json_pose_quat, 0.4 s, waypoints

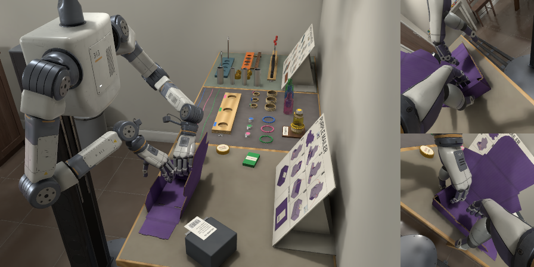R 274 -13 902, -7 1 -100, 99 11 -6, 80, tips 15 -1 125, 21 94 125, 4 94 126, -12 95 121, -27 93 108. L 337 83 862, 1 -4 -100, 11 99 -4, 26, tips 15 -28 124, 21 -69 125, 4 -69 125, -12 -67 121, -28 -67 110. Base. Camera 675 -1060 1765, -19 83 -53, 98 20 -3
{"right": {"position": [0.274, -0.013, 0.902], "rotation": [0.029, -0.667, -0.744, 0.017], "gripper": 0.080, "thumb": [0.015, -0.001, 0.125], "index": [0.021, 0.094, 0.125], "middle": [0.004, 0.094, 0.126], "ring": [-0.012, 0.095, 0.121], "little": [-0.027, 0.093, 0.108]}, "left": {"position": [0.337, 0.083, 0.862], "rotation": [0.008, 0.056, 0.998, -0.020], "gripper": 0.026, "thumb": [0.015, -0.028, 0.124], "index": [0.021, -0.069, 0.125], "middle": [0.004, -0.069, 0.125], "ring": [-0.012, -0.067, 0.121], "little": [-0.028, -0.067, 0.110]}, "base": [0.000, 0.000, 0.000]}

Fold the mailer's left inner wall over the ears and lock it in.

{"right": {"position": [0.279, -0.066, 0.921], "rotation": [0.101, -0.683, -0.719, -0.083], "gripper": 0.079, "index": [0.021, 0.094, 0.126], "little": [-0.028, 0.095, 0.107]}, "left": {"position": [0.337, 0.082, 0.860], "rotation": [0.007, 0.056, 0.998, -0.021], "gripper": 0.011, "thumb": [0.015, -0.041, 0.120], "index": [0.021, -0.062, 0.123], "middle": [0.004, -0.064, 0.123], "ring": [-0.012, -0.065, 0.120], "little": [-0.027, -0.067, 0.110]}}
